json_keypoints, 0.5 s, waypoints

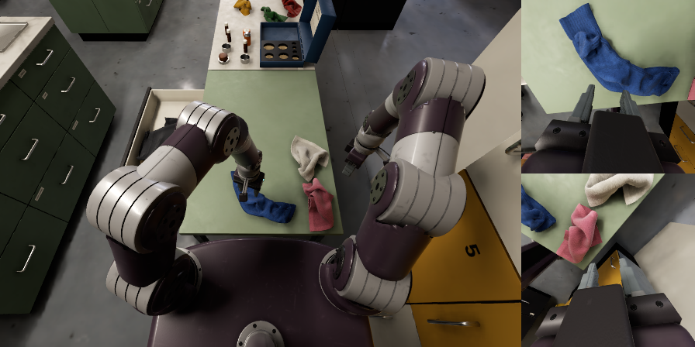R 434 -316 329, 0 0 -100, 77 -64 0, 41. L 386 40 249, 2 3 -100, -35 -94 -4, 48. Base. Head 0 60. Camera 9 -2 1027, 50 0 -87, 0 -100 0
{"right": {"points": [433.3, -316.2, 448.7, 410.3, -296.9, 328.6, 456.9, -335.8, 328.8]}, "left": {"points": [383.6, 36.4, 368.8, 374.2, 8.5, 247.6, 397.9, 72.4, 250.3]}, "base": [0.0, 0.0, 0.000], "head": [0.000, 1.049]}

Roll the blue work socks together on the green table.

{"right": {"points": [433.4, -316.2, 448.6, 410.4, -296.9, 328.5, 457.0, -335.8, 328.7]}, "left": {"points": [336.4, -104.4, 314.0, 327.5, -127.5, 191.7, 354.6, -65.1, 196.9]}, "base": [0.1, 0.1, 0.000]}
